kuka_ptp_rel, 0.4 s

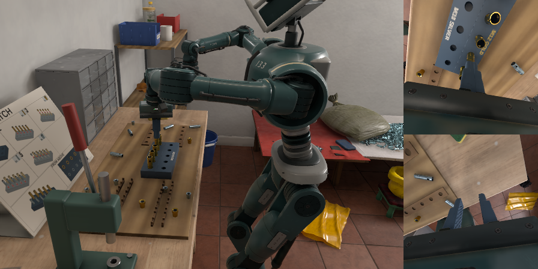R joints 123 75 -124 120 -84 84 57, 371 -339 133, 1 0 -100, -26 -97 0, 32. L joints 99 16 -104 91 -82 78 -5, 456 21 100, 1 -1 -100, 98 21 1, 0. Torso joints 429. Base. Camera 252 1066 598, 4 -90 -42, -100 -5 3

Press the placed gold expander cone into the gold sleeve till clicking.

R: PTP_REL {A1 -0.07, A2 -0.15, A3 -0.02, A4 -0.21, A5 0.08, A6 -0.06, A7 -0.09}
L: PTP_REL {A1 -0.54, A2 -0.15, A3 -0.28, A4 -0.36, A5 -0.37, A6 -0.39, A7 -0.14}
